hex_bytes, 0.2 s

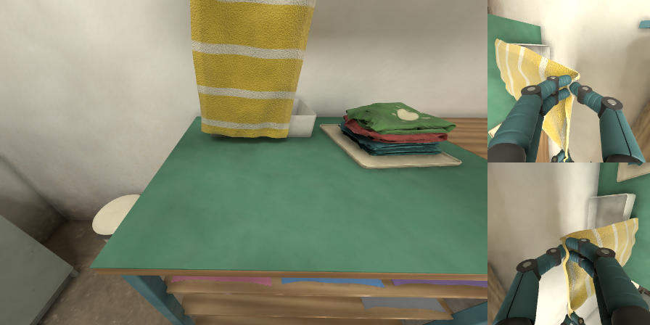R 138 -171 421, 1 57 82, 1 82 -57, 0, tips 0 -9 145, 12 3 146, -12 4 147. L -73 -171 423, 0 57 82, 0 -82 57, 0, tips 0 10 144, 12 -4 146, -12 -5 146. Base. Head 0 36. Camera 258, 0 58 81, 100 0 0

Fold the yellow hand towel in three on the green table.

82C7F5809800800800FFF8008008008008008008008008007D47E8811800800800FFF800800800800800800800800800800800800800800
